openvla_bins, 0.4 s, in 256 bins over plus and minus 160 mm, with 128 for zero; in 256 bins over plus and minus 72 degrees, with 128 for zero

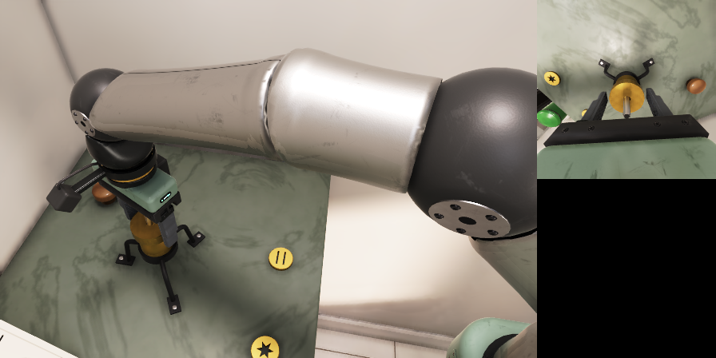R -176 67 601, -2 66 75, -81 -45 37, 70. Camera 1492, 2 -66 -75

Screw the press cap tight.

128 128 128 130 68 59 162
